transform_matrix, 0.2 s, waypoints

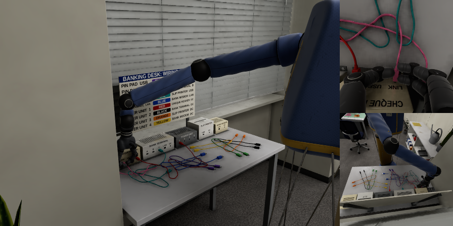R 940 27 28, 10 3 -99, 35 93 6, 4, tips 0 -15 159, 15 11 159, -15 13 160. Camera 118 1081 721, 44 -85 -29, -89 -45 -2
matrix: -0.930 0.352 0.103 0.940 0.356 0.934 0.026 0.027 -0.087 0.060 -0.994 0.028; gripper: 0.004; thumb: 0.000 -0.015 0.159; index: 0.015 0.011 0.159; middle: -0.015 0.013 0.160

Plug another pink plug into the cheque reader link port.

matrix: -0.930 0.352 0.104 0.948 0.356 0.934 0.025 0.024 -0.089 0.061 -0.994 0.029; gripper: 0.000; thumb: 0.000 -0.001 0.150; index: 0.015 0.000 0.153; middle: -0.015 0.001 0.153
